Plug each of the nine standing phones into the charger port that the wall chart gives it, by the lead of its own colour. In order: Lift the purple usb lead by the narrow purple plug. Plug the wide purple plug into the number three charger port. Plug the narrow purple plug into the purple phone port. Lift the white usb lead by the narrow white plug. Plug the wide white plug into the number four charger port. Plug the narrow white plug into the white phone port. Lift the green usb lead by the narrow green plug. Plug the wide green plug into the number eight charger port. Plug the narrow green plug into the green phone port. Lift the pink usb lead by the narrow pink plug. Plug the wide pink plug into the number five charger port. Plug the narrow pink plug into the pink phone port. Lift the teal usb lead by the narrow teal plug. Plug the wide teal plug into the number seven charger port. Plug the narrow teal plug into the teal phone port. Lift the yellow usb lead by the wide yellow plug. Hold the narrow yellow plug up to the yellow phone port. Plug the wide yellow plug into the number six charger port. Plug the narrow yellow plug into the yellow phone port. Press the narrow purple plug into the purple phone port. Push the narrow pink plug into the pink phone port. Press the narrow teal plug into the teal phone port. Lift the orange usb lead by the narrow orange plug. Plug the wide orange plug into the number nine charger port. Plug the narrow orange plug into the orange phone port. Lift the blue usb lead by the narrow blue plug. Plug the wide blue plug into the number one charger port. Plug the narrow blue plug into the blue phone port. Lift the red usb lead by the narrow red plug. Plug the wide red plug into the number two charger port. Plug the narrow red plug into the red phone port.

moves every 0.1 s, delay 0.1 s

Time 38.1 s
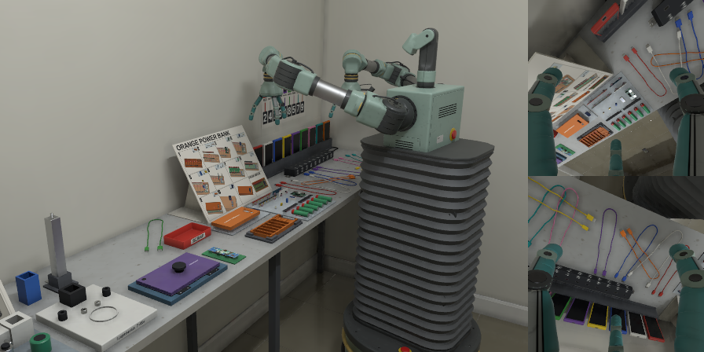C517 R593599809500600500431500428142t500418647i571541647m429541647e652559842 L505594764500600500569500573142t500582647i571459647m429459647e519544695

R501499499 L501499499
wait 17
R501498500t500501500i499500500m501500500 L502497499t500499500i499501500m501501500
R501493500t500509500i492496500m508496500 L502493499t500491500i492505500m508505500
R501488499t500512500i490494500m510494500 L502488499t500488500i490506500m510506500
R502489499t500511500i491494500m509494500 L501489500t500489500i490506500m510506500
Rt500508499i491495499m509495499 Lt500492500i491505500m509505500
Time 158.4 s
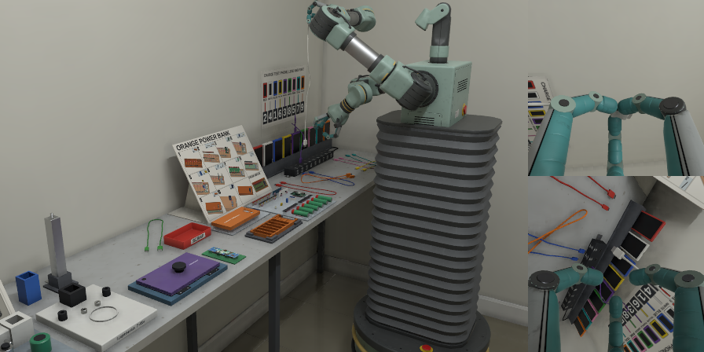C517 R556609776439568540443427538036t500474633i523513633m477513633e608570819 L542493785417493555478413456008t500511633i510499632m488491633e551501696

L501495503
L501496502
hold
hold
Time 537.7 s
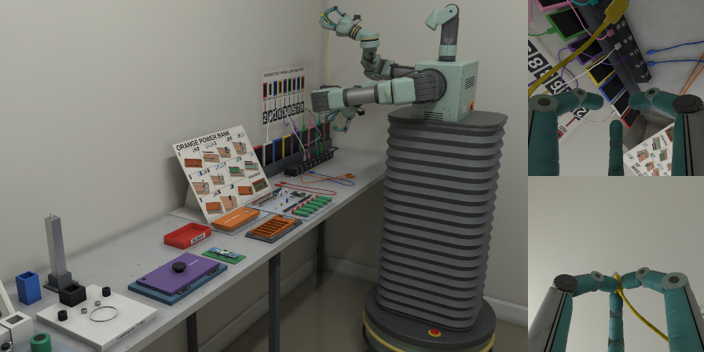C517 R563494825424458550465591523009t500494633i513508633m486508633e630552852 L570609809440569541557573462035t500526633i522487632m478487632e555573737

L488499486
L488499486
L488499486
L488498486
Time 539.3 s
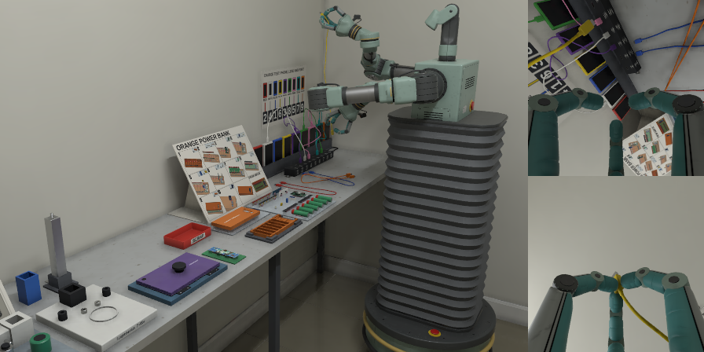C517 R563494825424458550465591523009t500494633i513508633m486508633e630552852 L572609797439568541557573462035t500526633i522487632m478487632e552566733

L511499516
L510498516
L510498516
L509498516
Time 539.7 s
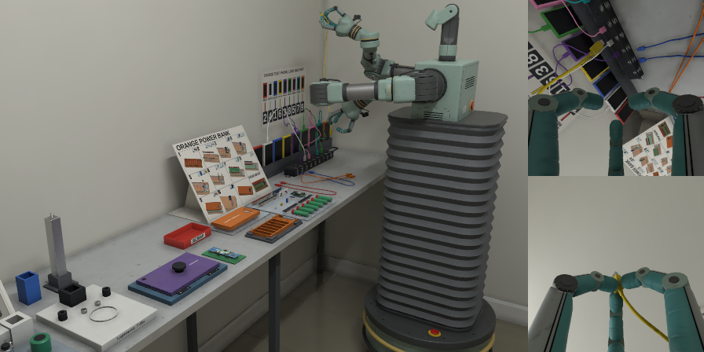C517 R563494826424458550465591523009t500494633i513508633m486508633e630552852 L575609803439569540557573462035t500526633i522487632m478487632e555565740

L509499517
L509499517
L509498516
L508498513e507507511
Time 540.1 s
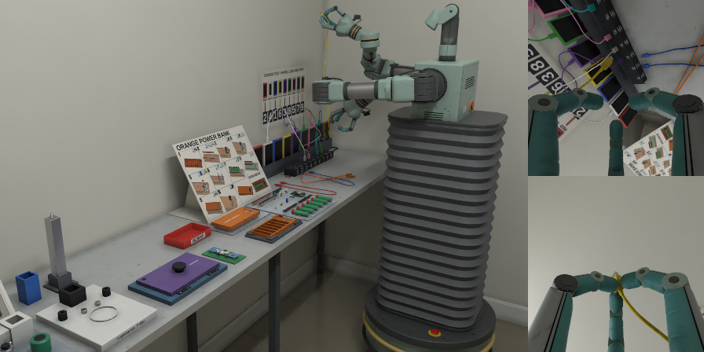C517 R563494826424458550465591523009t500494633i513508633m486508633e630552852 L578609810439569540557573462035t500526633i522487632m478487632e558565746

L506498510
hold
hold
hold
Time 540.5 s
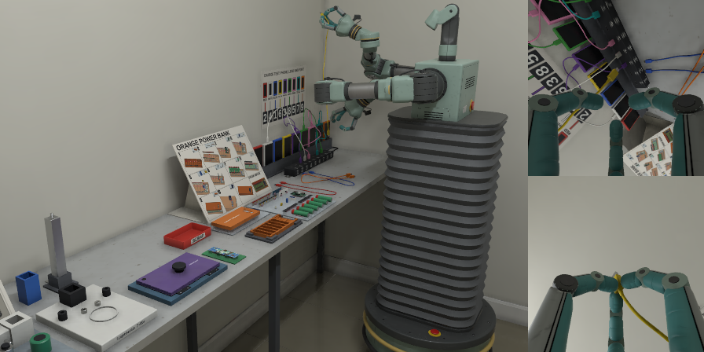C517 R563494826424458550465591523009t500494633i513508633m486508633e630552852 L580609813439569540557573462035t500526633i522487632m478487632e559565748

hold
hold
hold
hold
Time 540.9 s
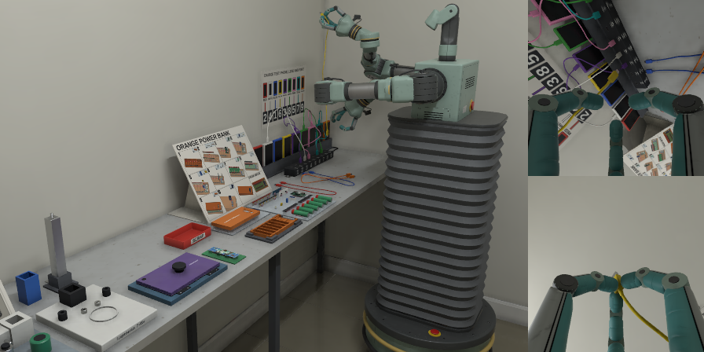C517 R563494825424458550465591523009t500494633i513508633m486508633e630552852 L580609813439569540557573462035t500526633i522487632m478487632e559565748

hold
hold
hold
hold
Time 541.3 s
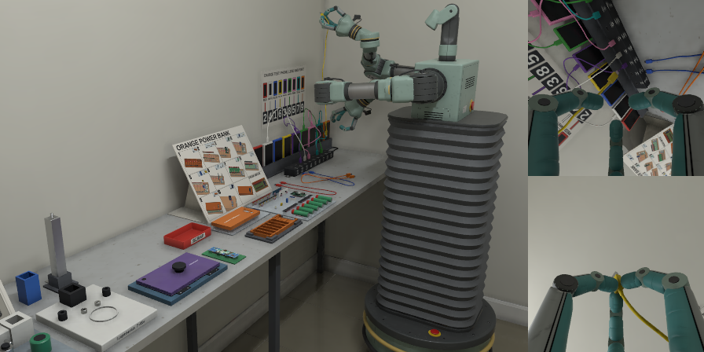C517 R563494826424458550465591523009t500494633i513508633m486508633e630552852 L580609813439569540557573462035t500526633i522487632m478487632e559565748

hold
hold
hold
hold
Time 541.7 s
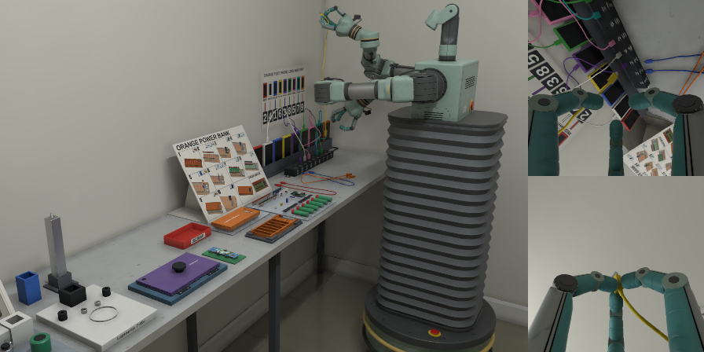C517 R563494826424458550465591523009t500494633i513508633m486508633e630552852 L579609813439569540557573462035t500526633i522487632m478487632e559565748

hold
hold
hold
hold
